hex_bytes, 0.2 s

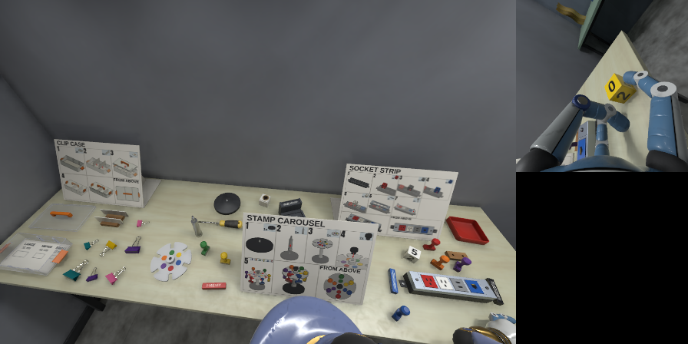R 785 750 118, 96 25 13, -25 97 -3, 60, tips 0 27 98, 38 22 147, -37 22 147. Base. Camera 822, 0 68 73, 100 0 0

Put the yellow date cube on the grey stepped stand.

80080080080080080096D800809827800800800800800800800800800
